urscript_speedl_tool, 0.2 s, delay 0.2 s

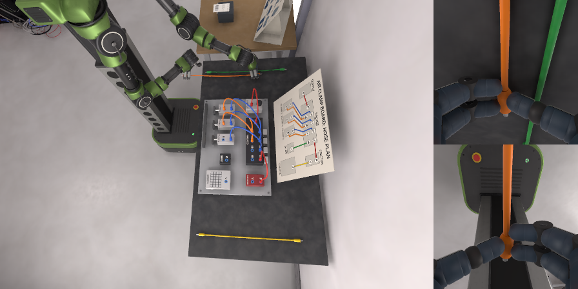R -334 1166 901, -32 94 -9, 10 -6 -99, 4, tips 0 -10 127, 12 11 131, -12 12 132. L 125 1186 885, 33 94 -12, 15 7 99, 4, tips 0 9 127, 12 -12 131, -12 -12 132. Base. Camera 2014, -11 94 33, 99 11 0

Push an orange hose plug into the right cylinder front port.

speedl(in_tool([-0.009, 0.130, 0.017, -0.13, 0.55, -0.08]), a=5) # right
rq_move(255) # right
set_thumb([0.000, 0.000, 0.000]) # right
set_index([0.000, 0.000, 0.000]) # right
set_middle([0.000, 0.000, 0.000]) # right
speedl(in_tool([-0.001, -0.015, -0.071, 0.53, -0.03, -0.80]), a=5) # left
rq_move(255) # left
set_thumb([0.000, 0.000, 0.000]) # left
set_index([0.000, 0.000, 0.000]) # left
set_middle([0.000, 0.000, 0.000]) # left
set_base([0.000, 0.000, 0.00])
